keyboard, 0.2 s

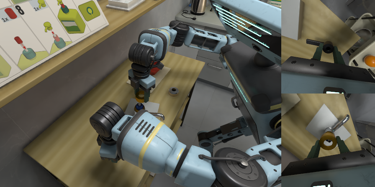R 5 525 503, 1 100 0, 67 0 -74, 52. L -87 568 260, 0 100 0, -14 0 -99, 33. Base. Camera 698, 0 71 70, 100 0 0

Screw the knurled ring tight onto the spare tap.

R> a6 s9 q1 x10 L> x33
